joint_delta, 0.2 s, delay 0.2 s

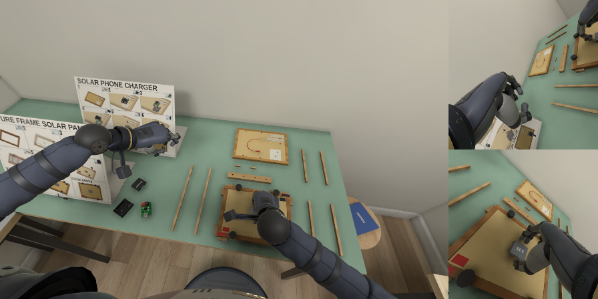R joints 6 26 -54 125 -13 -88 60, 367 -78 43, 0 0 -100, 100 -4 0, 46, tips 15 16 124, 24 77 125, 7 77 125, -10 40 62, -21 39 58. L joints 16 64 -27 120 67 -41 -19, 494 231 190, 33 -9 -94, -57 78 -27, 10, tips 18 -29 106, 18 -65 107, 7 -43 74, -10 -40 66, -21 -39 59. Torso joints 793. Base. Camera 125 8 678, 62 6 -79, 10 -99 0

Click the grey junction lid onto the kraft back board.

R536545532570571488436501t500500500i500500500m500500500r500500503l500500502 L501498499500498499501499t500501500i500500500m500499499r500499499l500500500 B500500500
